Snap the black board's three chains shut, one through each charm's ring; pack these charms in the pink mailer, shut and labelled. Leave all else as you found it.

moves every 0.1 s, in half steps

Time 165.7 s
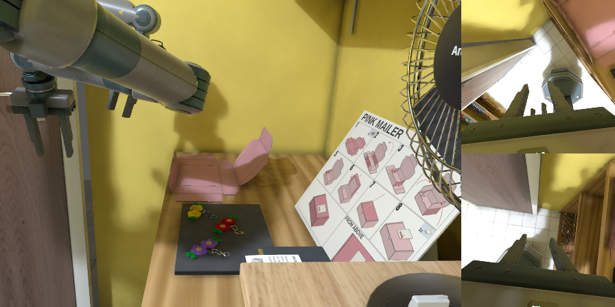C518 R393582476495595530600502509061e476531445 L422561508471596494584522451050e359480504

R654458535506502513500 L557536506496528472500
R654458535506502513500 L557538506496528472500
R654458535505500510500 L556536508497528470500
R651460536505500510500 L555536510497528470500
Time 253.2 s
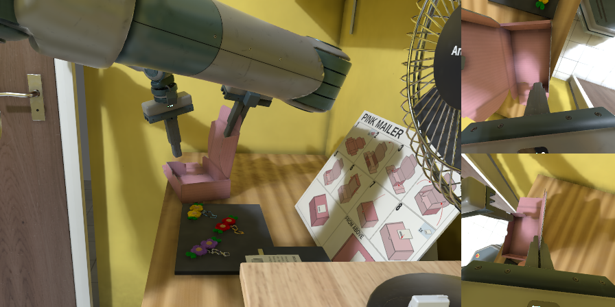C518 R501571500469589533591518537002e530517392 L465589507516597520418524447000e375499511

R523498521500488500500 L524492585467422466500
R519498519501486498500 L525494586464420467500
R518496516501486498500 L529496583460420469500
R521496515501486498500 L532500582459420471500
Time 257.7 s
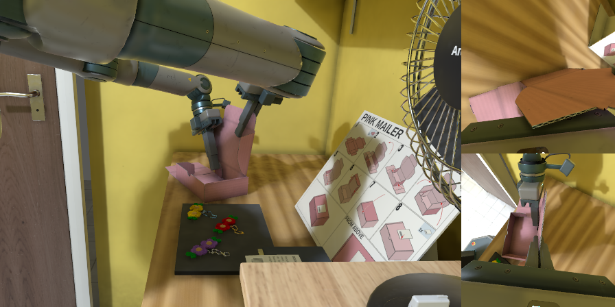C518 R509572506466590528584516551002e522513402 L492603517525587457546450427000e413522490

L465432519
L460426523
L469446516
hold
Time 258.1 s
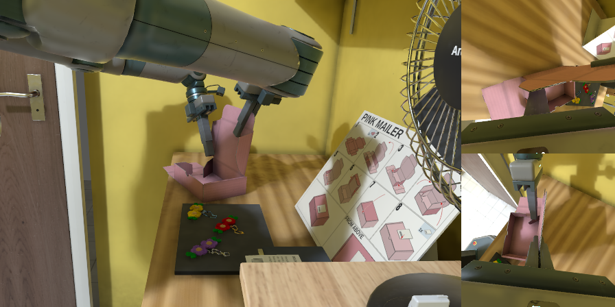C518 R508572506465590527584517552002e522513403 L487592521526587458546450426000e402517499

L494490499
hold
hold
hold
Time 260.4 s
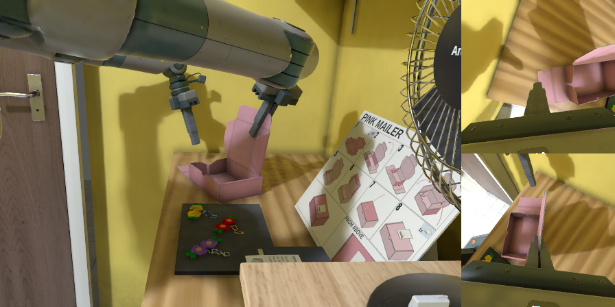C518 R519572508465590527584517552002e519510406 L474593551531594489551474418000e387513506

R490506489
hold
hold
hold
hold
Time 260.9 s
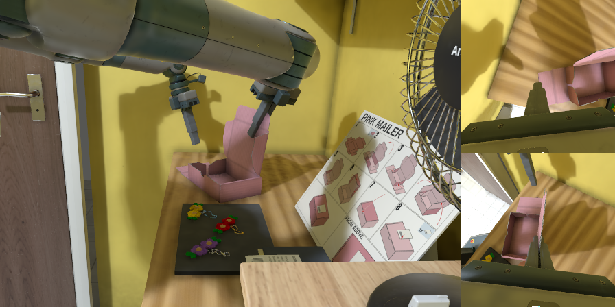C518 R518572507465590527584516552002e520510406 L474593551531594489551474418000e387513506

hold
L500498496
L501498494
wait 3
R501502491504500505500 L499530497
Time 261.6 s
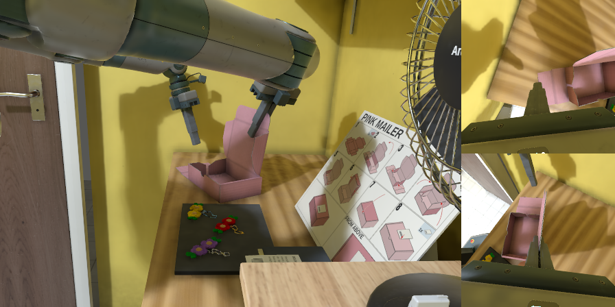C518 R518572507465590527584516552002e520510406 L474593551531594489551474418000e387513506

R504498486508500507500 L501560498
R508494484511500509500 L500572496500498500500
R509494485511500509500 L502556497
R507494488 L500544496
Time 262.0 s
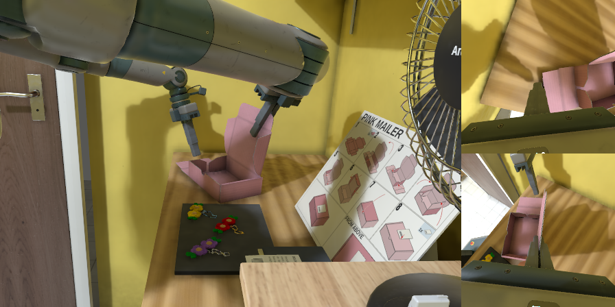C518 R520571505462587532583517553002e524512401 L475604551531594489551474418000e391519503

L499534495
L501524487
R498500496 L508510479
L515500472
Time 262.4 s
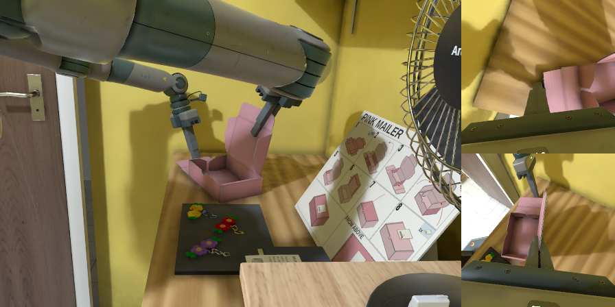C518 R520570505461586532583517553002e524513400 L476608549531594489551474418000e392521502

L516492470
L513478471
L516464470
L520450463
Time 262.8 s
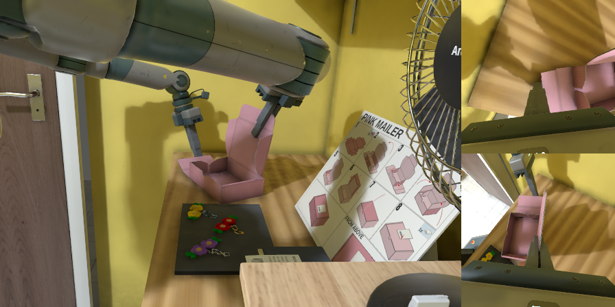C518 R520571504462588530583517553002e524512401 L478606546531595490552474418000e390520503

L526446453
L535458439
L539478432
L540502431
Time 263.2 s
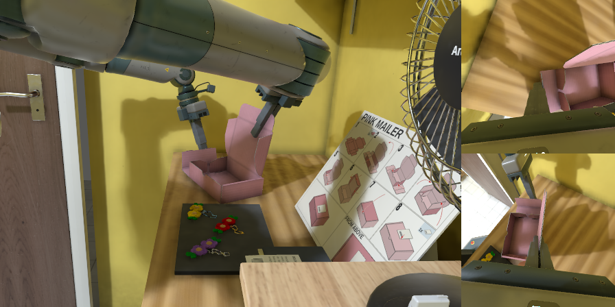C518 R520571504462587531583517553002e524512401 L484599536531595490552474418000e388516505

L535514442
L507518485
L478518529
L467530546
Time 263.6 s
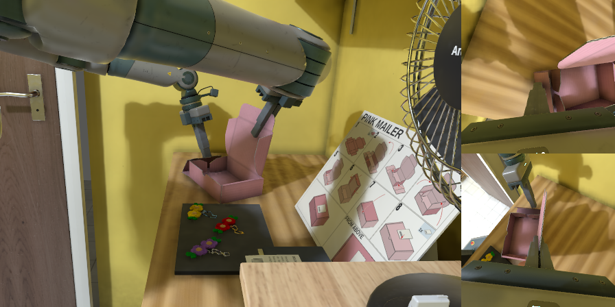C518 R520571505462587531583517553002e524513401 L485602535531595489551474418000e390518504

L475546534
L495540504
L509518482
R498500499500500500500 L513486475
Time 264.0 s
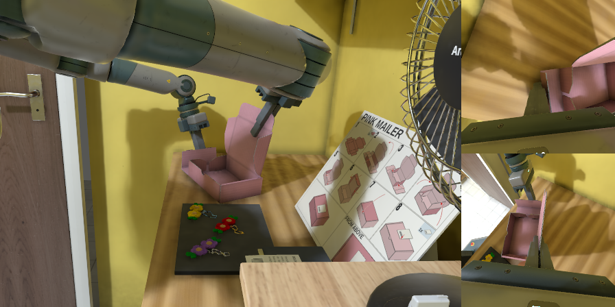C518 R520571505461587532583518553002e524513400 L484608536531594489551474418000e391521502

R495502501497500498500 L510464480
R490502508498502496500 L510454480
R490504508498502496500 L512452477
R490504508497502498500 L516458470
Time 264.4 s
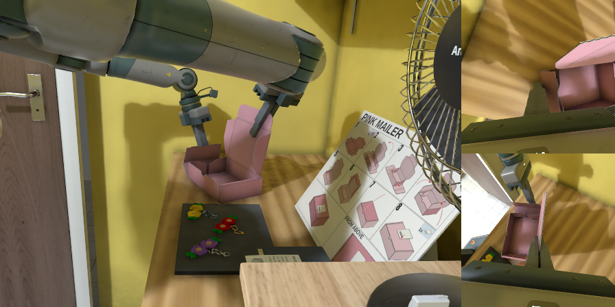C518 R519571506463588529583517553002e522511403 L486601533531595489551474418000e389518504

R492504505497500498500 L520464463
R493502503497500498500 L523478458e518486497
R496502502 L521486461
R503502502 L496482491
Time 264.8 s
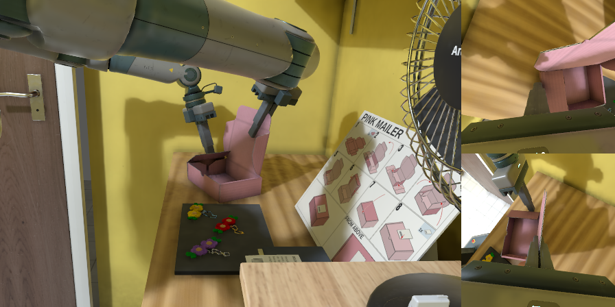C518 R519572507464589527583518552002e519510406 L489598527531595490551474418000e390515504

R507504504 L469476523
R502504501 L443470547
R493504496 L436470552
R491504492 L449476537
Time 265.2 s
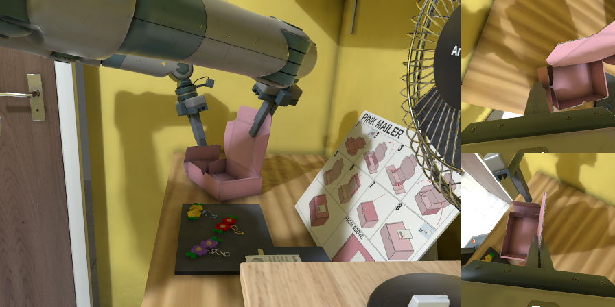C518 R519572508464589527583518552002e518510408 L482594533531594489551474418000e384513507

hold
hold
hold
hold
hold
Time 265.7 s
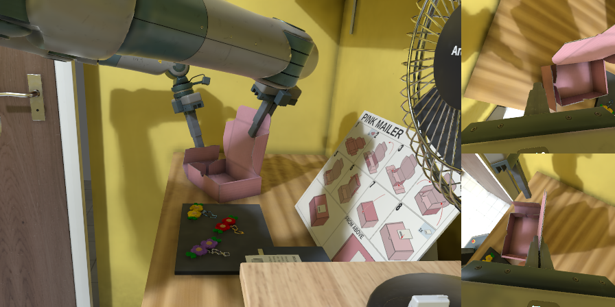C518 R518572507464589527583518552002e519510407 L479592536531594489551474418000e382512508

L498508487481500489540
R497504493 L497516477463500475540
L498526468453500469538
L507524462457500471500
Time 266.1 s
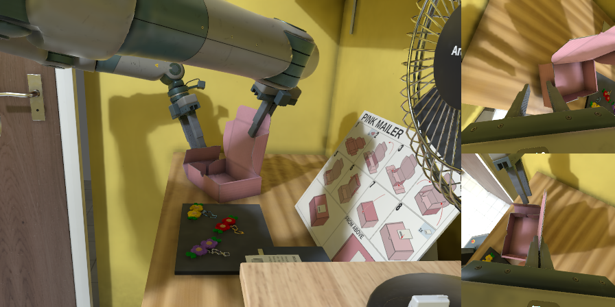C518 R518572507464589527583517552002e519510406 L479594534538590478549460422044e380518507

L517520452470500480500
L527512444
L532500444
L530490446502500501500
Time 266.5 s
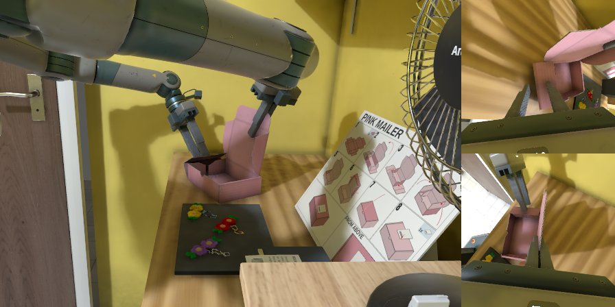C518 R518572507464589527583517552002e519510406 L482598526548580464543443431044e380525505

L528484449510500506500
L529486452519500511500
L525496459531500519500
L520508468538500526500
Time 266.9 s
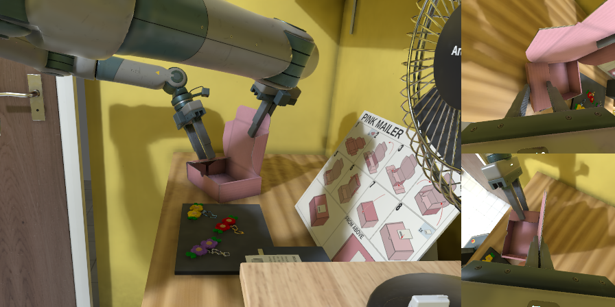C518 R518572507465590527583517552002e519510406 L486596519544584469546449427045e380521506

L510520480543500529500
L502528492541500525500
L499522497527500517500
hold
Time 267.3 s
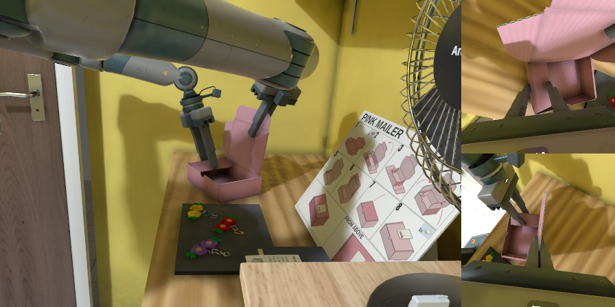C518 R518572507465589527583517552002e519510406 L488600516530595492552477418044e387514506

L498504499505500503500
hold
hold
hold
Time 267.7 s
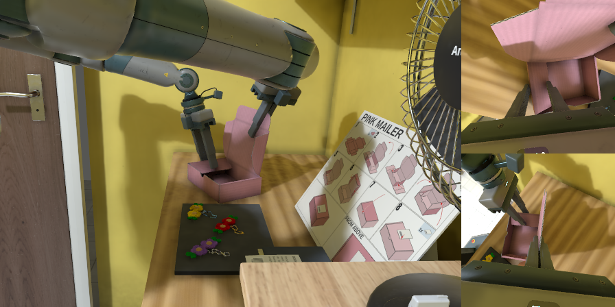C518 R518572507464589527583517552002e519510406 L488600516528596494552479417044e387514505

L496504502
L493508508
L490510513
L489508514
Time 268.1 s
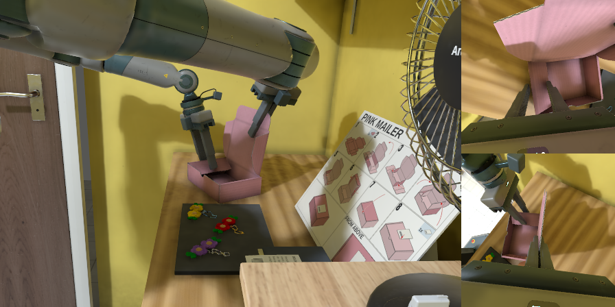C518 R518572507465589527583517552002e519510406 L488602517529596494552479417045e387514505

L491504511
hold
hold
hold
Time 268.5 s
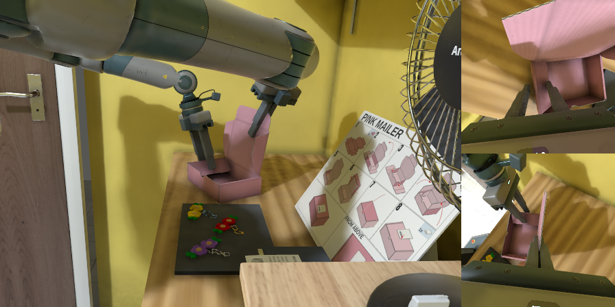C518 R518572507465589527584517552002e519510406 L487602518529596494552479417045e386515506

hold
L496506502519500514473
L495512504537500525500
L499508502536500522500
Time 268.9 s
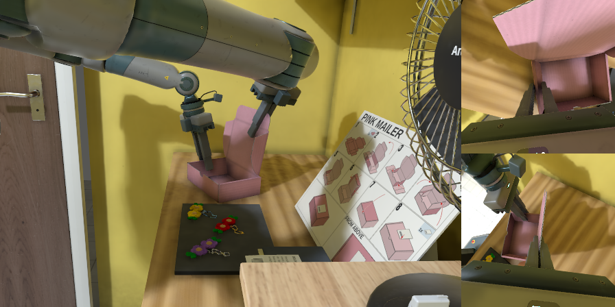C518 R518572507464589527584517552002e519510406 L486604519523597502553489416018e390513505

hold
L500500500509500505500
hold
hold
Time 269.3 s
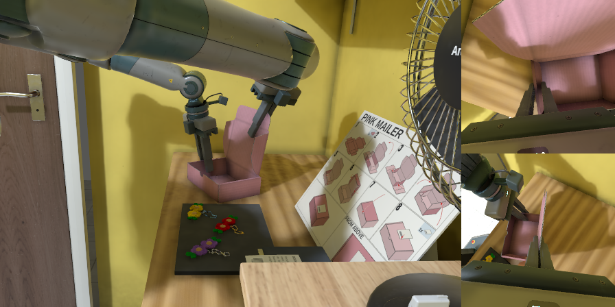C518 R518572507464589527584517552002e519510406 L486604519517598511553500415018e393511504

hold
hold
hold
hold
hold
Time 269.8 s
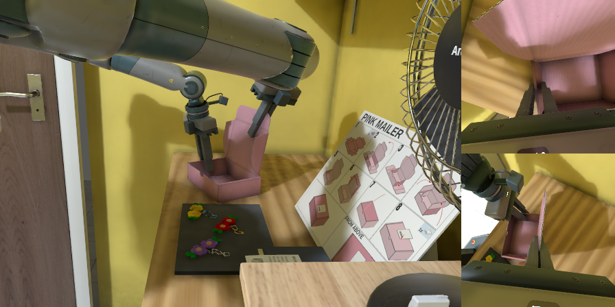C518 R518572507464589527584517552002e519510406 L486604519517598511553500415018e394511504

L500498500
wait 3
L498500499500500500482
hold
hold
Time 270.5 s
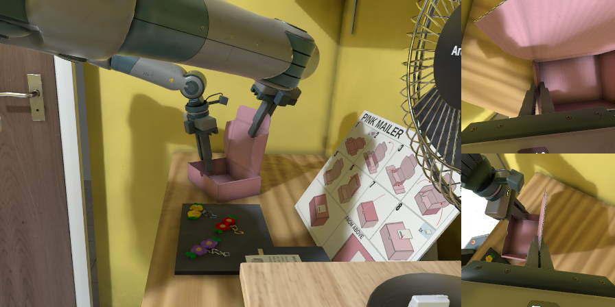C518 R518572507465589527584517552002e519510406 L486604520517598511553500415008e393511504

hold
hold
hold
hold
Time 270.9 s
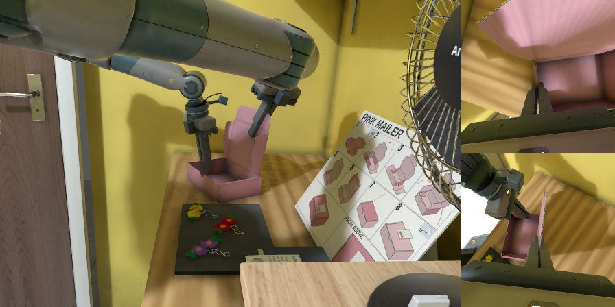C518 R518572507465589527584517552002e519510406 L486604520517598511553500415005e393511504

hold
L502510497500500500504
L502520497
L502526497
L500532496
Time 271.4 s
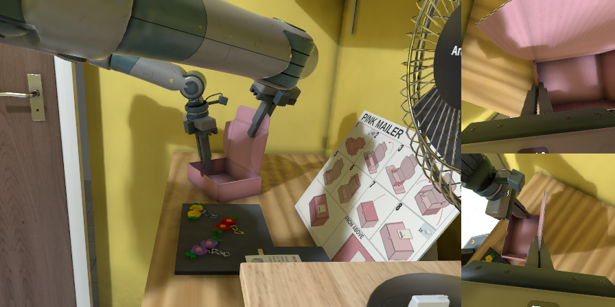C518 R518572507465590528584517552002e519510406 L486604520517598511553501415006e394511504

L500536496
L500536496498500499504
L500536496
hold
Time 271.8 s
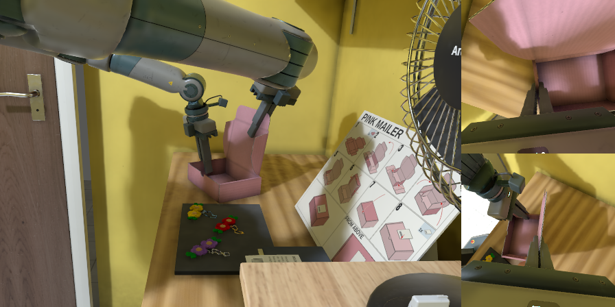C518 R518572507465589528584517552002e519510407 L486606520518598512553500415006e394513503

L499520495
L499512495
hold
hold
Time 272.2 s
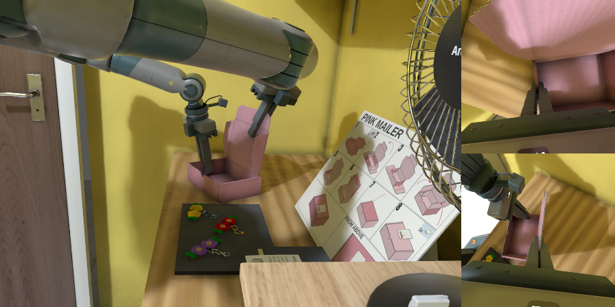C518 R518572507464589527584517552002e519510407 L486606520518598511553500415006e394513503

hold
L500500496499500502516
L500482496
L500444496e501464505
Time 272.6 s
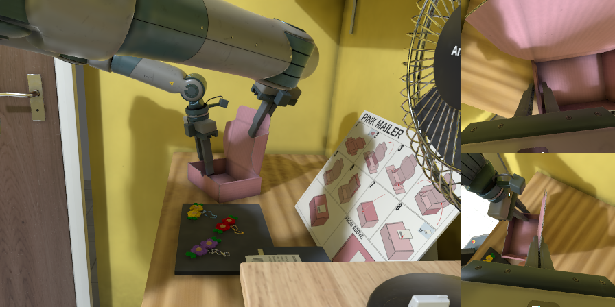C518 R518572507464589527584518552002e519510406 L486605520517598511553500415022e394513503

L501408494
L506422483
L512460472
L512498477
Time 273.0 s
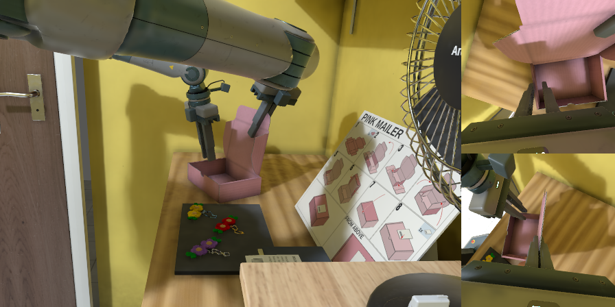C518 R518572507464589527584517552002e519510406 L488594517518598511553500415022e393505505

L508514486
L503522495
L500522496
hold
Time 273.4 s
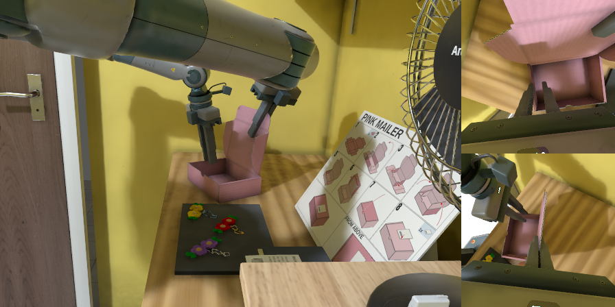C518 R518572507465589527584517552002e519510406 L488596516517598511553500415022e395506504

L498512496
L497488498
L497464498
L498458499
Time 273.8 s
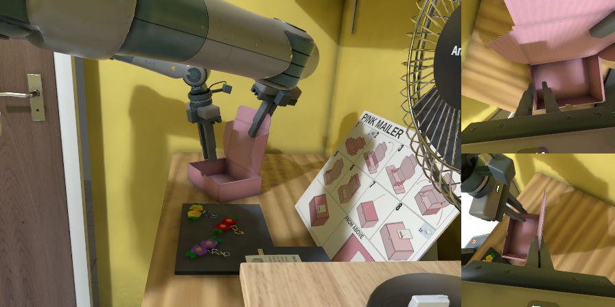C518 R518572507464589527583518552002e519510406 L488594516517598511553500415022e395505504

hold
hold
L499496497
hold
hold
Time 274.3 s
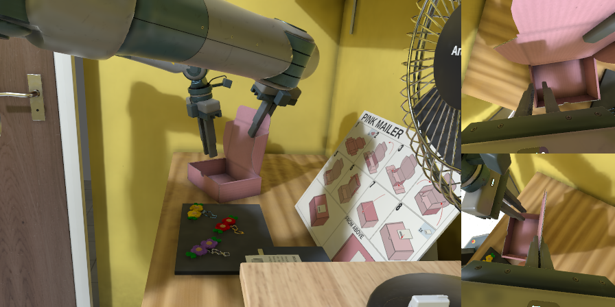C518 R518572507464589527583518552002e519510406 L488591516517598511553500415022e394503505

R499498495 L499498497500500500478
R498494496 L498494499499500497500
R494494499 L494466513494500491500
R486494501 L490434529483502485500
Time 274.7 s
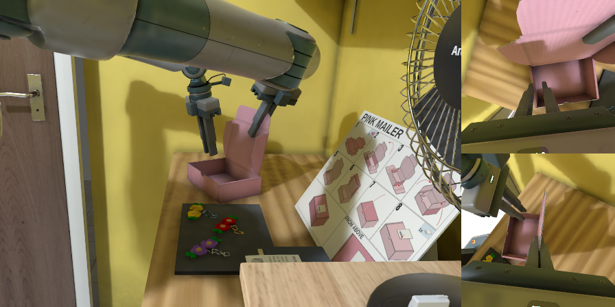C518 R518572507464589527584518552002e519510406 L488588517520598509553497415021e393503505

R474494501 L486408543477502479500
R464496497 L486398550474504477500
R464498494 L491402553477504477500
R466498491 L497412552479504480500
